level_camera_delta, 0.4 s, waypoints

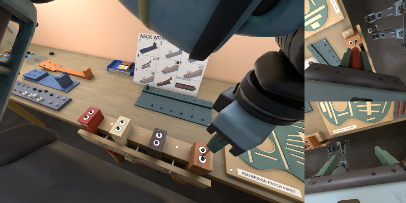R 404 146 -38, 0 100 0, 94 0 -34, 110. L 139 227 92, -1 100 1, -83 0 -56, 26. Base. Head 20 48. Camera 448, 0 74 67, 100 0 0

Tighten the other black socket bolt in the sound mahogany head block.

R500500500 L500506500499591500474 B500500500 E500500
